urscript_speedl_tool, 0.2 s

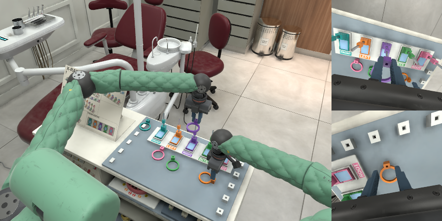R 228 976 741, 0 100 0, -52 1 -85, 38. L 157 870 970, 0 100 0, 88 0 -47, 18. Base. Camera 1055, 1 64 77, 100 -1 0

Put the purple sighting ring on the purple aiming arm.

speedl(in_tool([-0.004, 0.003, 0.086, 0.00, 0.00, 0.00]), a=5) # right
rq_move(167) # right
speedl(in_tool([0.002, -0.005, 0.078, 0.00, 0.00, 0.02]), a=5) # left
rq_move(230) # left
set_base([0.000, 0.000, 0.00])
